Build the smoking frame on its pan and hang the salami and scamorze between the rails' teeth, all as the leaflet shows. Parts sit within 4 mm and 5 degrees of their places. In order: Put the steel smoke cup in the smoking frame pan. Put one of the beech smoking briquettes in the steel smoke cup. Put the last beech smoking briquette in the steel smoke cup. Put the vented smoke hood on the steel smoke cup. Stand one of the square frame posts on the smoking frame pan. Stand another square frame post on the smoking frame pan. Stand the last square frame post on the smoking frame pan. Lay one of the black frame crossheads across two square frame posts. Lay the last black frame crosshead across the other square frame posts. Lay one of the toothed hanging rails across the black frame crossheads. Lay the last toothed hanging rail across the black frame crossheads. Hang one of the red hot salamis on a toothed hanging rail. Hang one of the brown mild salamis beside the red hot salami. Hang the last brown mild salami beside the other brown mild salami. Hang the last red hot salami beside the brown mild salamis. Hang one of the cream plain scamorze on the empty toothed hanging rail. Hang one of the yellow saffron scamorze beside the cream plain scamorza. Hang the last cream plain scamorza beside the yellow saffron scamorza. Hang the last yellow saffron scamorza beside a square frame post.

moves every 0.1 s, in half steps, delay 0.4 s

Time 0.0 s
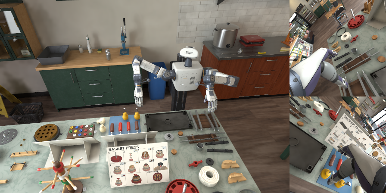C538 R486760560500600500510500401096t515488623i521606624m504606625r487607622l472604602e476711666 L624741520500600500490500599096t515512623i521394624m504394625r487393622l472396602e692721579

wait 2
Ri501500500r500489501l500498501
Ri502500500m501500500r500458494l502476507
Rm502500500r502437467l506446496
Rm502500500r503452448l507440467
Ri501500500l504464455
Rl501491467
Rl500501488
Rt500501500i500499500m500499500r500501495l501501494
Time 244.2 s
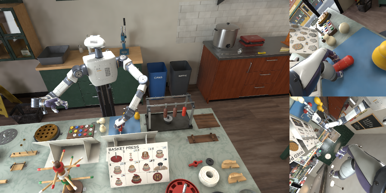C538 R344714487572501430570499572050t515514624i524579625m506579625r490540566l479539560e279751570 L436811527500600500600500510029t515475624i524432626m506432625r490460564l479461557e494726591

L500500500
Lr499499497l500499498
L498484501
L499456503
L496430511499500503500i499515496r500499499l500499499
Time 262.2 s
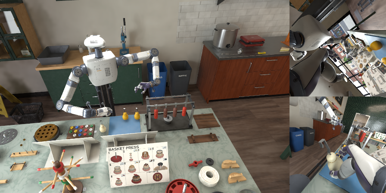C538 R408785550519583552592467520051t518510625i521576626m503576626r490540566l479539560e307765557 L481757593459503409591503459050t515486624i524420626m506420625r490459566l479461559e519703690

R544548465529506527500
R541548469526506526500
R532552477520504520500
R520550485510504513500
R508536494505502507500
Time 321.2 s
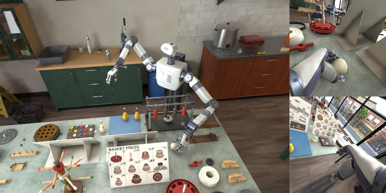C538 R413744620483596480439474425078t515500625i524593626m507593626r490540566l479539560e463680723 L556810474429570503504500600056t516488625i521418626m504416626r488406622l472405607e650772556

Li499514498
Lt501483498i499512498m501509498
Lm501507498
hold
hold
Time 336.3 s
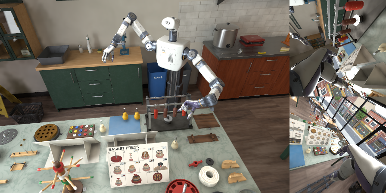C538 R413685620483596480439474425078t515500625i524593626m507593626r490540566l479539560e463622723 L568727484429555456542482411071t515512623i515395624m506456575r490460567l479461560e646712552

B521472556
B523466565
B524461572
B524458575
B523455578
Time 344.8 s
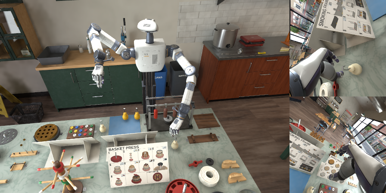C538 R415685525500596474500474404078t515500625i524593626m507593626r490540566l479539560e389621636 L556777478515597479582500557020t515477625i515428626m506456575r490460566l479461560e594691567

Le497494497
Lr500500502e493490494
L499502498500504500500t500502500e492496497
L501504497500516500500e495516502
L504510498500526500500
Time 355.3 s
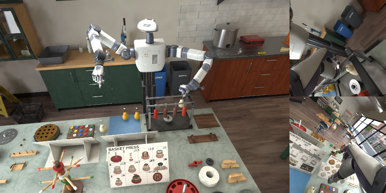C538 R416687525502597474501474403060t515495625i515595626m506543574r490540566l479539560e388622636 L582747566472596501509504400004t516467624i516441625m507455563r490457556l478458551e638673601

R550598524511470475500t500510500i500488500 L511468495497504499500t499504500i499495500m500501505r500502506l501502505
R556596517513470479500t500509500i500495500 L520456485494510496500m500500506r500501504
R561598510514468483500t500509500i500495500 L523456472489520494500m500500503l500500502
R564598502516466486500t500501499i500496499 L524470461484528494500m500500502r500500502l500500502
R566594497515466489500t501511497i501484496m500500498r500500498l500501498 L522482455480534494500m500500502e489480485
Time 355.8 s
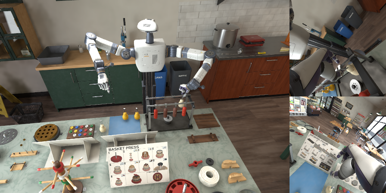C538 R426708533526595484518479404032t515513625i515576625m506543574r490540566l479539560e376640636 L583745566472596501509503400016t516475624i515431626m507457566r490460558l479461553e638673601

R568592496513466494500t500504499i500496499m500501500r500499500l500501500 L521488454479536492500r500500502e486476482
R570590504511468500500t501513498i501491498m500500498r500500498l500500499 L522488455477536493500m500500502r500500502l501500502
R571588517508472503500t500499501i500505502m500500501r500500501l500500501 L523488457477536493500m499500502r500500502
R570584530505478507500i499507502 L524486459479534492500m499500502r500500502l500500502
R569582544504482509500 L522486460478534490500m500500502
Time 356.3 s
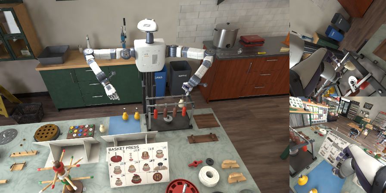C538 R442731536540592505541487410013t515525623i516562623m506543573r490540565l478539559e369672625 L588737558475597494488491401017t515476624i515431626m507457571r490460563l478461557e637669600

R564580555501484513500t500497501 L522484460478536490500
R558576562497488514500 L520480461478536490500
R558574566496490515500 L521476463480536489500
R557572569496492515500 L520474467482536488500
R550566559495492513500 L521472469484536488500
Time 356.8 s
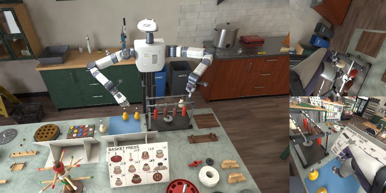C538 R458752542533593518559494420015t515525624i515568625m506543574r490540566l478539560e374700616 L594734547478596483459476412017t515476624i515431626m506457574r490460566l478461560e635665598

R536560543498494510500 L520470471483536486500
R521544523498496505500 L521468473485536485500
R509524511 L520466476485536485500
L519464479486536484500
L518460481486536482500e505478517
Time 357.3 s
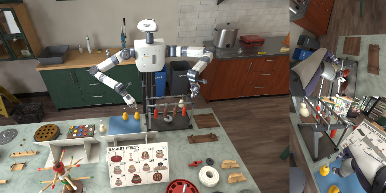C538 R471770558521596517566499425017t515524625i515568625m506543574r490540566l478539560e379711616 L599728538481595475432469434017t515476624i515431626m507457574r490460566l478461560e635662599

L517458484485536480500
L518456486485536480500
L519456487487536480500
L518454490487534481500
L516454493489534479500
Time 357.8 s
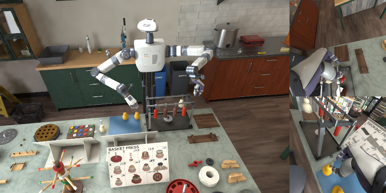C538 R473774560519597517567500426017t515524625i515568625m506543574r490540566l478539560e381716616 L604719532485594469412473462017t515476624i515431626m507457574r490460566l478461560e636658602

L519452494489534479500
L520454496488534477500
L523454497488534477500
L524454500490532476500
L527454501491532475500
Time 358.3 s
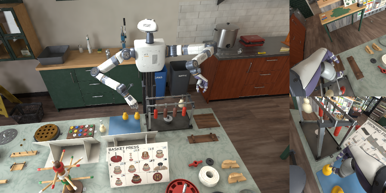C538 R473774560519597517567500426017t515524625i515568625m506543574r490540566l478539560e381715616 L608708529490592462401486492017t515476624i515431626m507457574r490460566l478461560e639655608

L530452504491530474500
L532454508490530472500
L535454511490530472500
L539454514492530471500
L542454516491528469500
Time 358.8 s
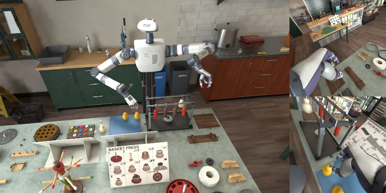C538 R473774560519597517567500426017t515524625i515568625m506543574r490540566l478539560e381715616 L614696529497590457402507521017t515476624i515431626m507457574r490460566l478461560e643655618

L546456519491526469500
L546458521490526467500
L550458524492524466500
L551458526492524466500
L552460529492522466500
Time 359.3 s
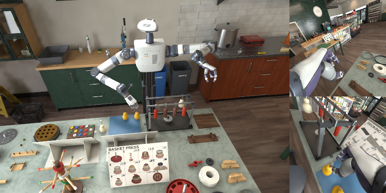C538 R473774560519597517567500426017t515524625i515568625m506543574r490540566l478539560e381715616 L624685531507586449415532542017t515476624i515431626m507457574r490460566l478461560e648661631

L555460531491522465500
L558462533492520462500
L559462535492520462500e489570559
L559466535493520464500
L553468531493518468500
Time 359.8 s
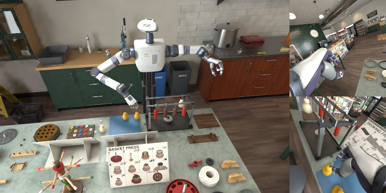C538 R473774560519597517567500426017t515524625i515568625m506543574r490540566l478539560e381715616 L637674537519579441438556555017t515476624i515431626m507457574r490460566l478461560e651674648

L546474526493514475500
L530482518495510483500
hold
L503498501
hold
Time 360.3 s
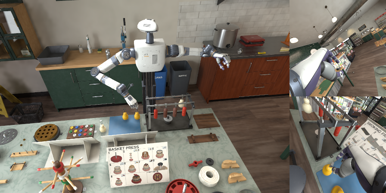C538 R473774560519597517567500426017t515524625i515568625m506543574r490540566l478539560e380715616 L651665545531567433467574558017t515476624i515431626m507457574r490460566l478461560e648689662

hold
hold
hold
hold
hold
hold
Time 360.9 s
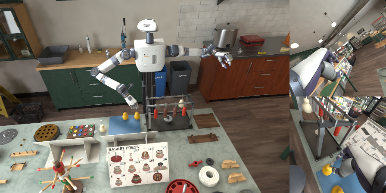C538 R473774560519597517567500426017t515524625i515568625m506543574r490540566l478539560e380715616 L654663546532564431472577558017t515476624i515431626m507457574r490460566l478461560e647692665

R504516505
R508532508
R508540509502502499500
R507532506
R504520505
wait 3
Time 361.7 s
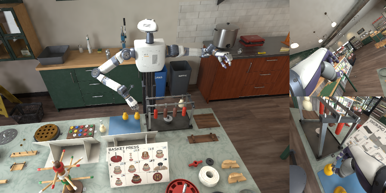C538 R474780561519597517567500425017t515524625i515568625m506543574r490540566l478539560e382718617 L654663546532564431472577558017t515476624i515431626m507457574r490460566l478461560e647692665

Rt500506500i500494500
Ri501490500
Rt500506500i500494500
Rt500505500i500495500
Rt500504500
Rt500501499i500498499
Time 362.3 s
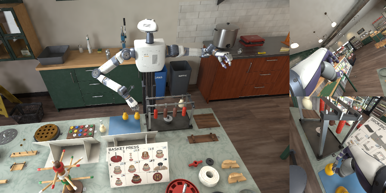C538 R475782561519597517566500425012t515527625i515565626m506543574r490540566l478539560e383720618 L654663546532564431472577558017t515476624i515431626m507457574r490460566l478461560e647692665

Rt500506498i501492497m500500499r500500499l501500499
Rt501511496i502488495m500500497r500500497l501500497
Rt501515495i502486495
Rt501515495m500500497r500500497l501500497
Rm500500497r500500497
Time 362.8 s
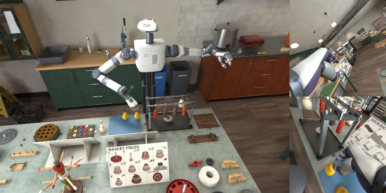C538 R475782561519597517566500425005t515532624i516560625m506543574r490540566l478539560e383720618 L654663546532564431472577558017t515476624i515431626m507457574r490460566l478461560e647692665

Rt502514496m500500497r500500497l500500498
Ri502486495m500500497r500500497l500500498
hold
R500494500m500500497r500501497l500501498
R499470498
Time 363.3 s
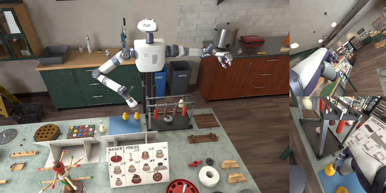C538 R475782561519597517566500425003t515533624i516558625m506544569r490540561l479540555e383720618 L654663546532564431472577558017t515476624i515431626m507457574r490460566l478461560e647692665

R500442496m500500497l500501498
R501420493
R501410488502502499500m500501498r499501499l500501499
R502400479505502496500
R503392472505504496500
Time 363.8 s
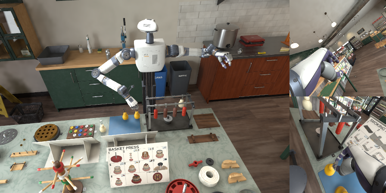C538 R474778561519597517566500425003t515533624i516558625m506544565r490541557l479541552e382719618 L654663546532564431472577558017t515476624i515431626m507457574r490460566l478461560e647692665

R504388470507504495500r500502499
R504386470507504497500
R504384470507504497500
R506386469505504498500
R509386470505504496500
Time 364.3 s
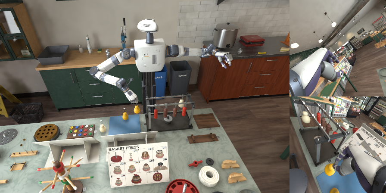C538 R475755557522596519565500424003t515533624i516558625m506545563r490542556l478542551e380712613 L654663546532564431472577558017t515476624i515431626m507457574r490460566l478461560e647692665

R510386469505504496500
R520388471505506498500
R533390475505508498500
R548398479506508499500
R564404483506510499500
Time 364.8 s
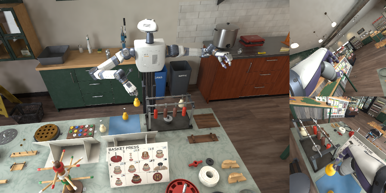C538 R477727550525594523562502422003t515533624i516558625m506545563r490543556l478542551e382708602 L654663546532564431472577558017t515476624i515431626m507457574r490460566l478461560e647692665

R583422490505510502500
R597438497503512503500
R609458505502512504500
R614474511502514504500
R616492517502512505500
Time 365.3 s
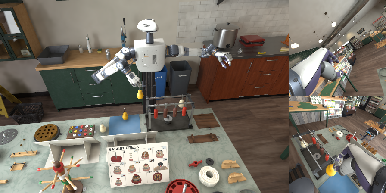C538 R487702544528593525556505418003t515533624i516558625m506545563r490543556l478542551e394704581 L653663546532564431472577558017t515476624i515431626m507457574r490460566l478461560e647692665

R616502517501512506500
R617510518500512504500
R615512519498514505500
R615514519498516505500
R615516517496518506500e603460477
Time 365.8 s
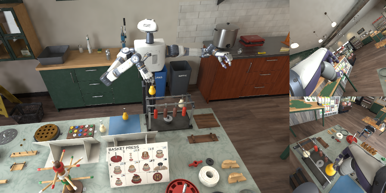C538 R514695546527593525547509412003t515533624i516558625m506545563r490543556l478542551e418697561 L654664546532564431472577558017t515476624i515431626m507457574r490460566l478461560e647692665

R614524516495522504500e590436482
R609534513491526504500e587432488
R588554507486530504500e584468498
R567572503484530503500t503514495i502487495e577504506
R542588501487524499500e550532509
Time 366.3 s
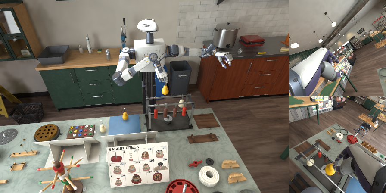C538 R542699550525595520535510407003t515533624i516558625m506545563r490543556l478542551e446691552 L654663546532564431472577558017t515476624i515431626m507457574r490460566l478461560e647692665

R521598504491516500500e526544508
R506598508e506550508
R499596513e500550509
R497584519e495546509
R497574523e495540509
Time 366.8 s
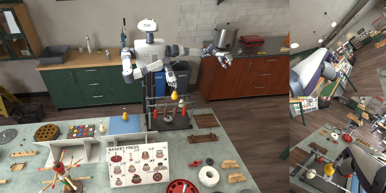C538 R560715551526597505514501401003t516533624i516558625m506545563r490543556l478542551e465685552 L654664546532564431472577558017t515476624i515431626m507457574r490460566l478461560e647692665

R497562523e500534509
R498554521e500532509
R497532514e498520505
R499514507e499510503
Re500500500
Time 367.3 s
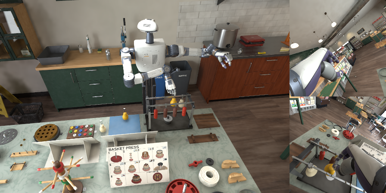C538 R560736555526597503512500401003t516534624i516558625m506545563r490543556l478542551e465697554 L654663546532564431472577558017t515476624i515431626m507457574r490460566l478461560e647692665

hold
hold
R500498500
hold
hold
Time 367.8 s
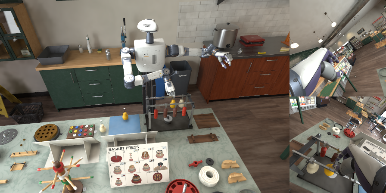C538 R560742557526597503512500401003t516534624i516558625m506545563r490543556l478542551e465701555 L654664546532564431472577558017t515476624i515431626m507457574r490460566l478461560e647692665

R499498512497500499500
R498498521
R498500529496502500500
R499500527
R499502522
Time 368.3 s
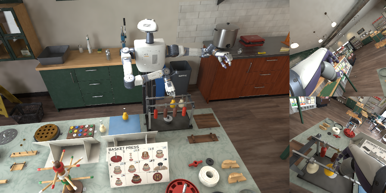C538 R560742557526597503512500401003t516534624i516558625m506545563r490543556l478542551e465701555 L654663546532564431472577558017t515476624i515431626m507457574r490460566l478461560e647692665

R499506513
R498510505t500513496i502486495
R499512503
R500514500
R500514500e500500500
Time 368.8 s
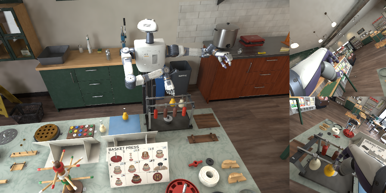C538 R559742563526597500511498401003t516534624i516558625m506545563r490543556l478542551e467702556 L654663546532564431472577558017t515476624i515431626m507457574r490460566l478461560e647692665

R500514500
R499512498
R499510498
hold
hold
